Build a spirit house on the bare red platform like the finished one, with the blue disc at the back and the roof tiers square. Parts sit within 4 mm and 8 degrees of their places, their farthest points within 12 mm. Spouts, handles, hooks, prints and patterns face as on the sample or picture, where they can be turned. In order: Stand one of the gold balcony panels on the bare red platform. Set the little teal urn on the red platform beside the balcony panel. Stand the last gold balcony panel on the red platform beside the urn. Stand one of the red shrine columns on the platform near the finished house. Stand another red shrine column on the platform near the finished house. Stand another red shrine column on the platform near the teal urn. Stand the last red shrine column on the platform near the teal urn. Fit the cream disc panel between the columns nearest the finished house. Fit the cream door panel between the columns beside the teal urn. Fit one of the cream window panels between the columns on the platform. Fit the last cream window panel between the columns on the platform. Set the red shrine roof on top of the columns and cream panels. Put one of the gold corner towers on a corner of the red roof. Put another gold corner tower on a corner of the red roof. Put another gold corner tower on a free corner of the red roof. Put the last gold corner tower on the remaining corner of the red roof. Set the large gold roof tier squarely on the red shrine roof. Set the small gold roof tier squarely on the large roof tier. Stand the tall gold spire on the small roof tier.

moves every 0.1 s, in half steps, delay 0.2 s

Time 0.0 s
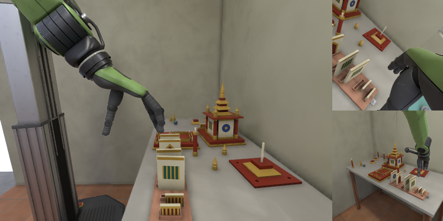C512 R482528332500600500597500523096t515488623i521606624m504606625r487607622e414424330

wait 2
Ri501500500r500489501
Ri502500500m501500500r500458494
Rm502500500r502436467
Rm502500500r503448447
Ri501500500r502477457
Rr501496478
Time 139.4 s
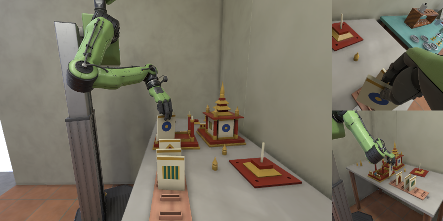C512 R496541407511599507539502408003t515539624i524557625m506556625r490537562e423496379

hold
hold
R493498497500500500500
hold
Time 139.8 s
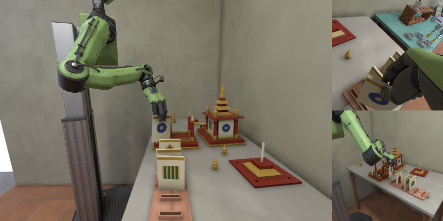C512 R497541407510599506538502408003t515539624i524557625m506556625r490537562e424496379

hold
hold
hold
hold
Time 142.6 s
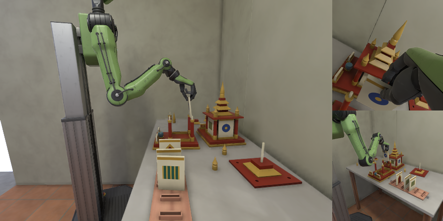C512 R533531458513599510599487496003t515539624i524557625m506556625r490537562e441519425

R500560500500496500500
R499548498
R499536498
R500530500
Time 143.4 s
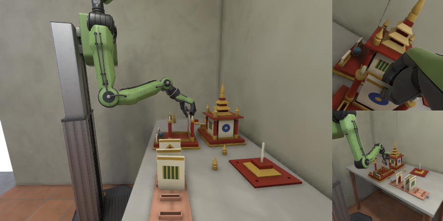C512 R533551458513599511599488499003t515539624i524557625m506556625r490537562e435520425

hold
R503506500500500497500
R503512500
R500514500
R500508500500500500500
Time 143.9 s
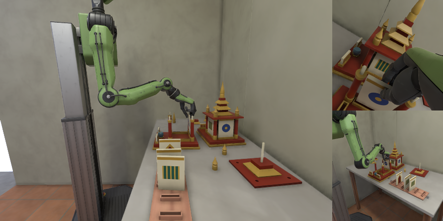C512 R533552458513598511599487499003t515539624i524557625m506556625r490537562e434520425

R500506503
R501502504
R501500504500498500500
R501500504
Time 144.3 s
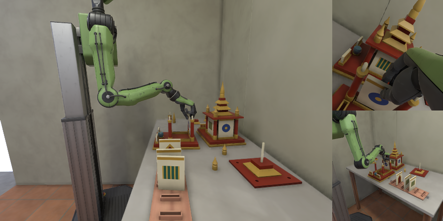C512 R533554458513598512599487499003t515539624i524557625m506556625r490537562e434520425

R500504503
R500506500
R500508500
R500508500
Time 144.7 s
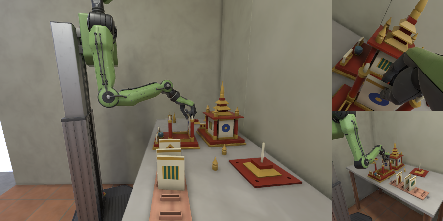C512 R533554459513598512599487500003t515539624i524557625m506556625r490537562e434520426

R500506500
hold
hold
R506506495498500504500
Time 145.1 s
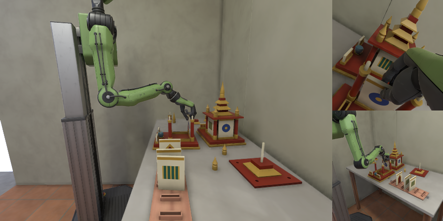C512 R533555458513598512599486500003t515539624i524557625m506556625r490537562e434520426

R513508491495502506500
R514510492496502508500
R511514495496500505500
R506510495498500504500
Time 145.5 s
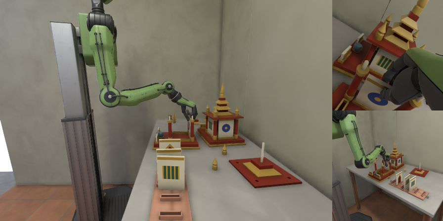C512 R535556457510599509600490499003t515539624i524557625m506556625r490537562e438520426

hold
hold
R500502500500500500500t501516494i498492497m500491496r500499501
R500500500t500506498i499497499m500497498
R500498500t500499500i500501500m500501500r500501500
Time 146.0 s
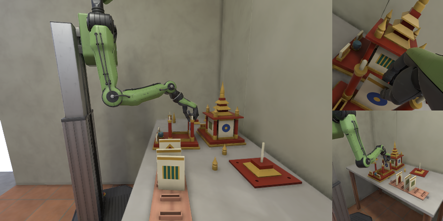C512 R536557457509599508600492499003t515539624i524557625m506556626r490537562e439520427

Rt500498500i500502500m499502500r500501499
R500500500t500497500i500503500m500503500
R500498500t500496500i500504500m500504500
R500482500t500490500i500509500m500508500r500501502
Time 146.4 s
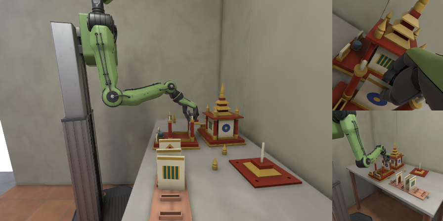C512 R536557457508599508600492499008t515536625i524559626m506559626r490537562e439520427

R499462498500502500500i500507500r500502503
R495442489500508500500t500494500i500504500r500503503
R488432477501514502500
R481440460503524505500
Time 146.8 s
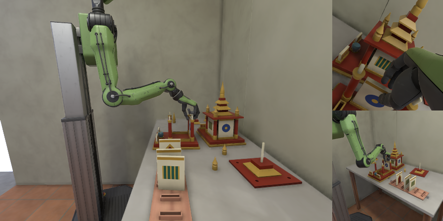C512 R535551456509599508600492498024t515528625i524567626m506566626r490538565e440519425

R473454445506530505500
R470468438505534504500
R468476439505534504500
R470480441504534502500
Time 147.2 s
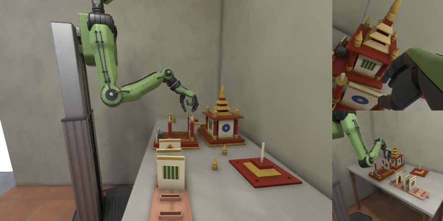C512 R531539447508599510598494479025t515527625i524567626m506567626r490540566e440517414

R472482444503532500500
R475484451503530500500
R481488460503526498500
R486492471502518499500
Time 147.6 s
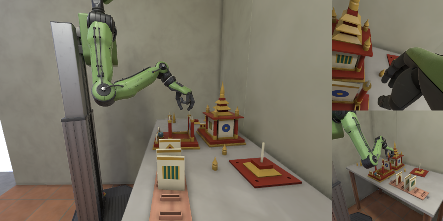C512 R524535434509599511589497455025t515527625i524567626m506567626r490540566e437511401

R488494479500512500500
R495496489
R500498497500502500500
hold
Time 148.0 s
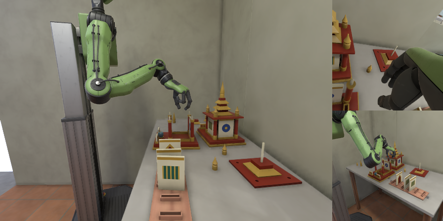C512 R521533428512599511583497444025t515527625i524567626m506567626r490540566e436508396

R500500500
B501500500
B509500500
B523500500
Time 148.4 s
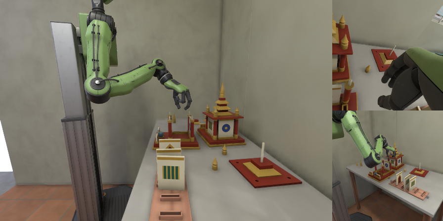C512 R521533428512599511582497444025t515527625i524567626m506567626r490540566e436508396

B532500495
B530499490
B517499490
hold
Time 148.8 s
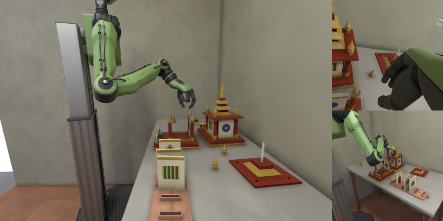C512 R532533433512599511583497445025t515527625i524567626m506567626r490540566e448508400

hold
hold
hold
hold
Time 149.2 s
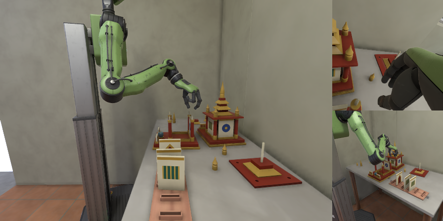C512 R532533431512599511582496443025t515527625i524567626m506567626r490540566e448508399

hold
hold
hold
hold
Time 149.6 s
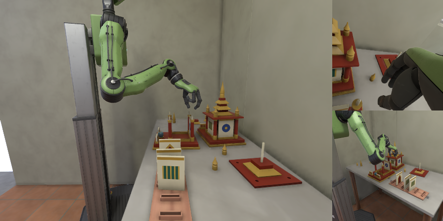C512 R533533432512599511583497444025t515527625i524567626m506567626r490540566e448508400

R497506492501506502500i500501500 B500500500
R490510483501512502500
R477514472502518503500
R470518465502524503500
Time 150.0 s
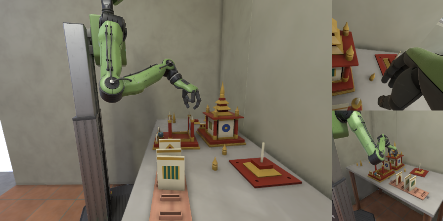C512 R533534431512599511581497441025t515527625i524567626m506567626r490540566e447508398

R466522456502530503500
R463524452501534504500
R461522449501534504500
R463520448498534501500
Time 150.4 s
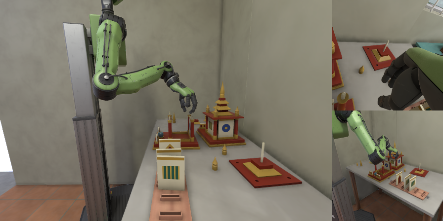C512 R526538422511599511568501426026t515527625i524568626m506567626r490540566e443503391

R462518446498536501500
R460516448497536500500
R463516448496534498500
R463514448495534496500
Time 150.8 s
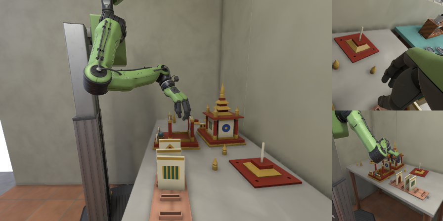C512 R517543411513599507546501411026t515527625i524568626m506567626r490540566e439497384

R464514447495534496500
R465514448494534495500
R469516453495532494500
R475518461497528495500
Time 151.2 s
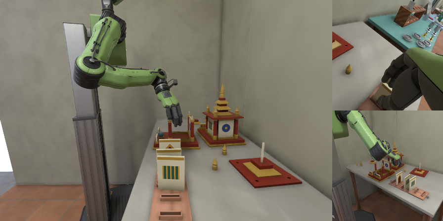C512 R509546399517599500521497402026t515527625i524568626m506567626r490540566e436491379

R480522472499522498500
R488524484500516500500
R494516492
R499506498500502500500
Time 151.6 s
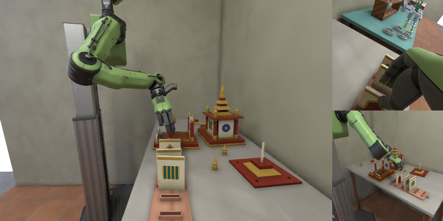C512 R504551391519598494501494400026t515527625i524568626m506567626r490540566e434491379

hold
hold
R500516500503502500500
R500532500506502501500
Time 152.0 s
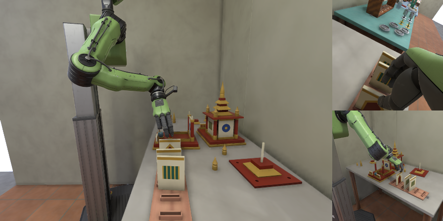C512 R504552390519598494500494400026t515527625i524568626m506567626r490540566e434491379

R498534501506502501500
R500528500504502502500
R500524500504502502500
R500520500
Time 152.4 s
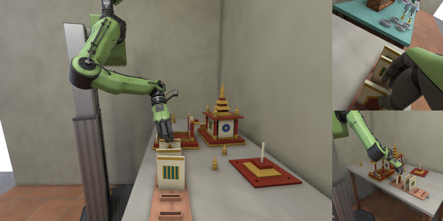C512 R504559391518598498498498400026t515527625i524568626m506567626r490540566e433494382

R500512500
hold
R498500501500500500500
hold
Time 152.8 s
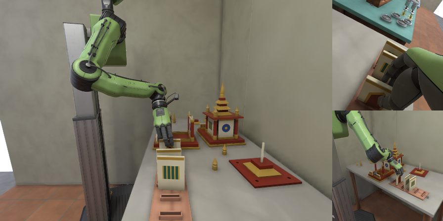C512 R504562391517598499497500400026t515527625i524568626m506567626r490540566e433495383

Rt500505500i500495500m501495500
Rt500506500i500494500m501494500
Rt500506500i500494500m500494500
Rt500505500i500494500m500494500
Rt500505500i500494500m500494500
Rt500505500i500494500m500494500
